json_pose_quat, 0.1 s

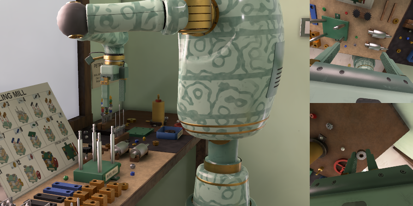R 303 -602 88, -1 -1 -100, -57 -82 1, 25. L 345 118 221, 1 1 -100, 2 -100 -1, 110. Base. Camera -320 1424 491, 36 -91 -19, -93 -37 1
{"right": {"position": [0.303, -0.602, 0.088], "rotation": [0.005, 0.953, -0.302, -0.004], "gripper": 0.025}, "left": {"position": [0.345, 0.118, 0.221], "rotation": [0.004, -1.000, -0.009, -0.004], "gripper": 0.110}, "base": [0.000, 0.000, 0.000]}

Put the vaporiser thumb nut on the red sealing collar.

{"right": {"position": [0.333, -0.573, 0.123], "rotation": [0.002, 0.977, -0.213, -0.006], "gripper": 0.001}, "left": {"position": [0.346, 0.118, 0.220]}}
